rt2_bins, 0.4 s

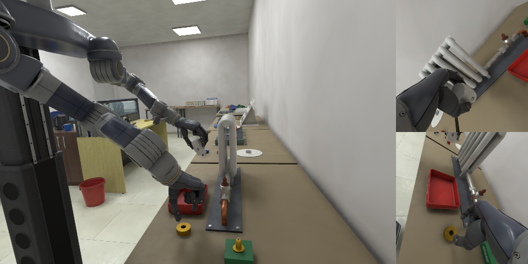R 442 -58 56, 0 0 -100, 54 84 0, 28, tips 14 17 124, 15 76 126, 7 44 67, -10 42 59, -22 41 53. L 411 303 151, 33 9 -94, -93 19 -31, 40, tips 15 -19 124, 24 -74 125, 6 -73 125, -10 -43 56, -22 -42 51. Base. Camera 588 -560 375, -19 96 -19, 98 19 -6

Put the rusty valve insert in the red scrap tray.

0 163 167 174 128 128 80 180 129 128 129 128 128 128 128 128 131 128 128 132 128 128 130 128 128 128 128 128 128 188 128 128 128 128 128 128 128 128 128 128 128 128 128 128 128 128 128 128
